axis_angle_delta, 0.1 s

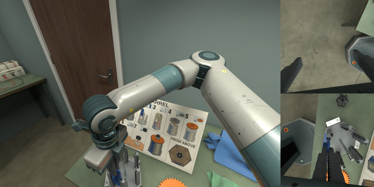R 352 67 180, 0 0 -100, 87 -49 0, 4. L 402 521 372, 0 0 -100, 0 -100 0, 128. Base. Camera 143 -4 624, 84 -7 -54, -8 -100 0

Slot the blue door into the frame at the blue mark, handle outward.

right position: 0.0 -0.1 -3.9; rotation: 0.71 -0.70 0.07 0.2; gripper: 0.0
left position: 0.0 0.0 0.0
base: 0.0 0.0 0.0
